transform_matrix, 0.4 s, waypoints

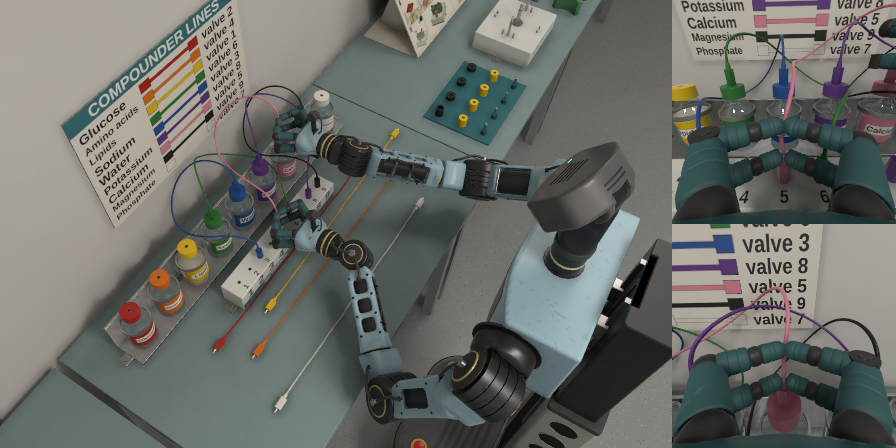R 762 -135 187, 100 0 -4, 0 -100 -1, 0, tips 19 -6 109, 19 7 109, -19 9 108, -19 -9 109. L 648 46 107, 100 0 -6, 0 -100 -3, 0, tips 19 6 108, 19 -7 109, -19 -8 109, -19 8 108. Base. Camera 109 665 1281, 29 -48 -83, -85 -53 1
right matrix: 0.041 -0.003 0.999 0.762 -0.010 -1.000 -0.002 -0.135 0.999 -0.009 -0.041 0.187; gripper: 0.000; thumb: 0.019 -0.006 0.109; index: 0.019 0.007 0.109; middle: -0.019 0.009 0.108; ring: -0.019 -0.009 0.109
left matrix: 0.057 -0.001 0.998 0.648 -0.028 -1.000 0.000 0.046 0.998 -0.028 -0.057 0.107; gripper: 0.000; thumb: 0.019 0.006 0.108; index: 0.019 -0.007 0.109; middle: -0.019 -0.008 0.109; ring: -0.019 0.008 0.108
base: 0.000 0.000 0.000

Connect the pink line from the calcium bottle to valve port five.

right matrix: 0.043 -0.002 0.999 0.745 -0.009 -1.000 -0.002 -0.134 0.999 -0.009 -0.043 0.191; gripper: 0.014; thumb: 0.019 -0.015 0.109; index: 0.019 0.016 0.109; middle: -0.019 0.015 0.109; ring: -0.019 -0.015 0.109
left matrix: 0.056 -0.001 0.998 0.632 -0.028 -1.000 0.000 0.046 0.998 -0.028 -0.056 0.111; gripper: 0.015; thumb: 0.019 0.015 0.109; index: 0.019 -0.015 0.109; middle: -0.019 -0.014 0.109; ring: -0.019 0.016 0.109
